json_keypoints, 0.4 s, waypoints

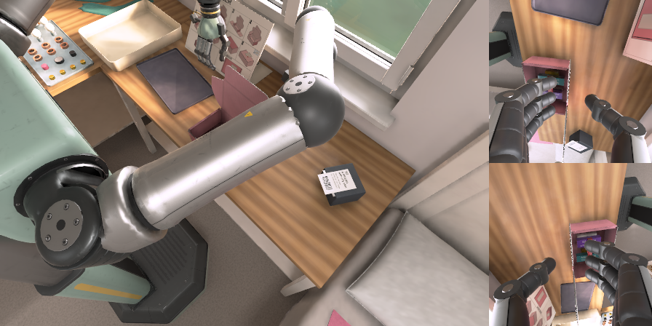R 616 -173 1049, -12 17 -98, -99 1 12, 40, tips 0 -30 145, 23 27 146, 0 28 146, -23 28 147. L 620 147 1049, -11 -17 -98, 99 -1 -11, 40, tips 0 29 145, 23 -27 147, 0 -28 147, -23 -28 147. Base. Camera 148 -462 1696, 36 33 -87, 72 -69 3
{"right": {"points": [630.6, -193.8, 1166.8, 646.3, -173.5, 1045.7, 586.7, -172.8, 1053.0], "thumb": [0.0, -29.6, 144.6], "index": [23.0, 27.5, 146.3], "middle": [0.0, 28.2, 146.3], "ring": [-23.0, 27.7, 146.6]}, "left": {"points": [633.2, 168.0, 1166.4, 650.0, 147.2, 1045.7, 590.5, 147.5, 1052.2], "thumb": [0.0, 29.3, 145.2], "index": [23.0, -27.2, 147.2], "middle": [0.0, -28.3, 146.7], "ring": [-23.0, -28.4, 147.0]}, "base": [0.0, 0.0, 0.000]}

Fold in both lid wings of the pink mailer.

{"right": {"points": [624.3, -187.2, 1126.5, 640.5, -167.1, 1005.5, 580.5, -165.6, 1012.8], "thumb": [0.0, -29.4, 144.7], "index": [23.0, 27.7, 146.3], "middle": [0.0, 28.4, 146.2], "ring": [-23.0, 27.9, 146.5]}, "left": {"points": [628.1, 161.9, 1126.2, 645.2, 141.3, 1005.5, 585.4, 141.1, 1012.0], "thumb": [0.0, 29.5, 145.1], "index": [23.0, -27.3, 147.1], "middle": [0.0, -28.5, 146.6]}}
